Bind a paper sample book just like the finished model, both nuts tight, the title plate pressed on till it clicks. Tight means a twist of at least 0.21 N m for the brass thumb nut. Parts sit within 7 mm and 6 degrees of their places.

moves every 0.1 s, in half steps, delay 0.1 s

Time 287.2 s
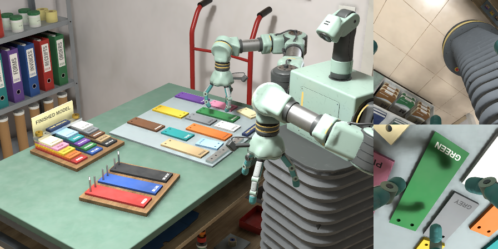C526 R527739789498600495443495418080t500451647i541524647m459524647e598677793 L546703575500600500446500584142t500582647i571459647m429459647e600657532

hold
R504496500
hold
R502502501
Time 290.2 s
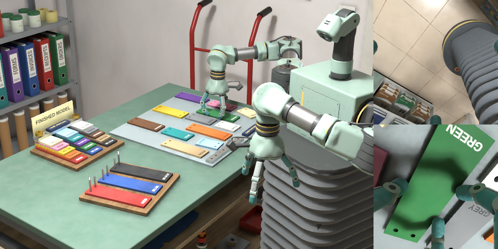C526 R525748790497600495443494418060t500454647i528520645m473520646e597684793 L546703575500600500446500584142t500582647i571459647m429459647e600657532

R503436499t500507499i499496500
R503416499m501495499
R502408496i500496499
R489410476500498500500m500496499e480460500
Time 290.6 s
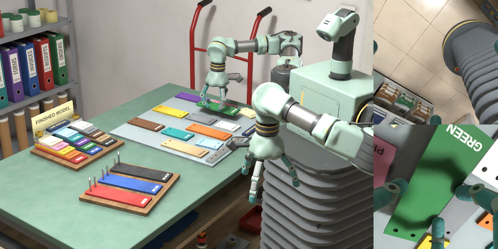C526 R525736790497600496443495418060t500454647i528520646m473520646e597676793 L546703575500600500446500584142t500582647i571459647m429459647e601657532

R471420446
R448448407500494500500
R431472380500494500500m500496500
R421492363497494501500
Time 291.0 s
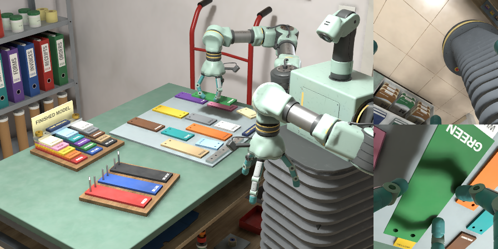C526 R517726777497600496445495417060t500454647i528520645m473520645e587672794 L546703575500600500446500584142t500582647i571459647m429459647e600657532

R419496357497494501500e363522501
R421498358497494501500e352524490
R421496358499494502500e343522477
R421496358499494502500e341520465
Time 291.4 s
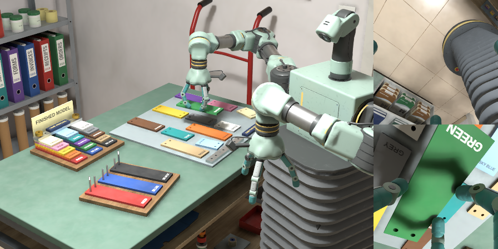C526 R502726752497600495448494415060t500454647i528520645m473520646e562676793 L546703575500600500446500584142t500582647i571459647m429459647e601657532

R421496358497494501500e340522452
R421496358497494501500
R421498358497494501500
R419496357499494502500
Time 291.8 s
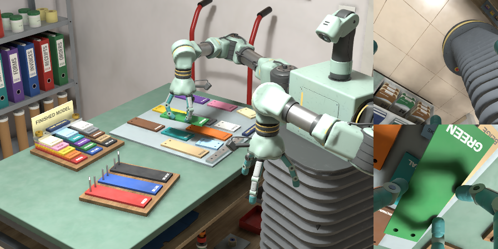C526 R488726727497600494451493413060t500454647i528520645m473520646e534679783 L546703575500600500446500584142t500582647i571459647m429459647e601657532

R421496358497494501500
R421496358498494504500
R421496358497494503500
R421496358498494504500e391508372
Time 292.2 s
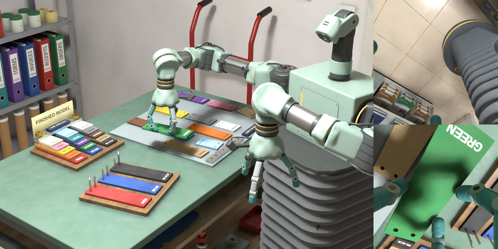C526 R473726702497600493454492411060t500454647i528520645m473520646e511683765 L546703574500600500446500584142t500582647i571459647m429459647e601657532

R420496360499494502500
R421496358499494502500
R421496358499494502500
R421496358497494503500
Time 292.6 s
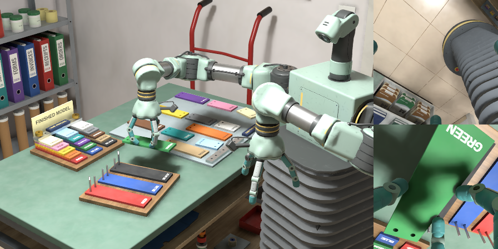C526 R458726677497600492457492410060t500454647i528520645m473520646e495683741 L546703574500600500446500584142t500582647i571459647m429459647e601657532

R423498363498494504500
R434510385498494504500
R452524414
R473536452
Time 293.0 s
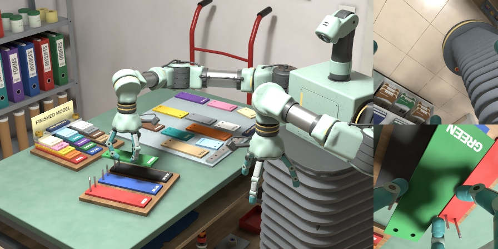C526 R446728656497600492460491409060t500454647i528520645m473520646e489682717 L546703574500600500446500584142t500582647i571459647m429459647e601657532

R491538481
R498526499
hold
hold
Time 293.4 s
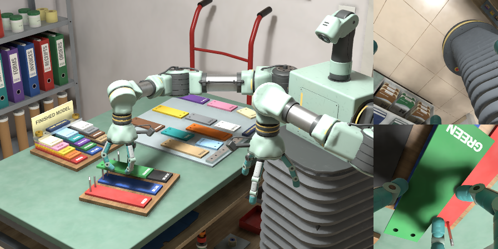C526 R444733653496600492461491409060t500454647i528520645m473520646e488686714 L546703575500600500446500584142t500582647i571459647m429459647e601657532

hold
hold
R504500500500498500500
R504502500503498499500
R504504500
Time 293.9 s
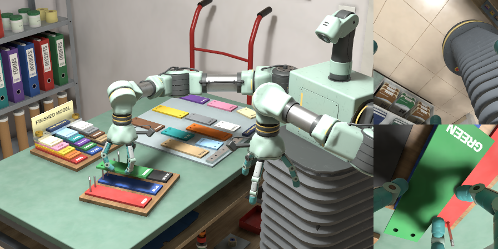C526 R444734653496600492461491408060t500454647i528520645m473520646e488686714 L546703574500600500446500584142t500582647i571459647m429459647e601657532

R504502500
R502502501
R502504501
R502502501
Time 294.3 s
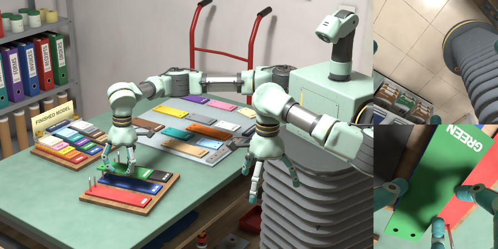C526 R444735653497600493461492408060t500454647i528520645m473520646e488686714 L546703574500600500446500584142t500582647i571459647m429459647e601657532

hold
hold
R504512500
R504526500
R504540502
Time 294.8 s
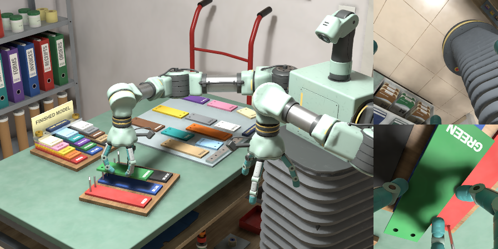C526 R444736653497600493461492408060t500454647i528520645m473520646e488688714 L546703574500600500446500584142t500582647i571459647m429459647e601657532

R502540501
R502532501
R503520499t500506499i501497500
R503508499t500504499i504498500m497498500
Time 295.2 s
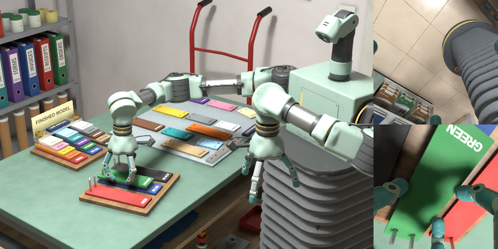C526 R444743653497600493461492408060t500454647i528520645m473520646e489691714 L546703574500600500446500584142t500582647i571459647m429459647e601657532

R504502500t500501500i509502501m491502501
R504500502t500498500i513504501m487504501
Ri511504501m488504501
hold
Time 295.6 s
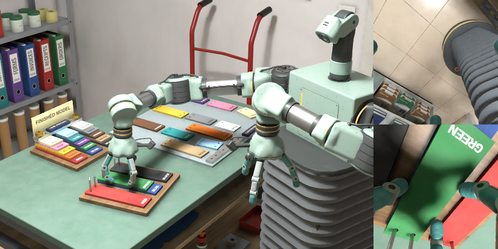C526 R444744653497600493461492408073t500453647i538523647m463522647e489692714 L547703574500600500446500584142t500582647i571459647m429459647e601657532

Ri502501500m497501500
hold
R502492501
R502470501
R502442501
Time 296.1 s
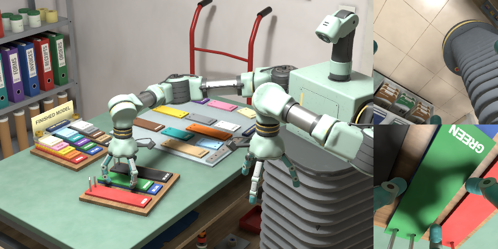C526 R444744653497600493461492408079t500452647i541524647m459524647e489691714 L546703574500600500446500584142t500582647i571459647m429459647e601657532

R506418502
R511410509500502500500
R533422540500504500500
R557442576500506500500t500499500i501500500m499500500
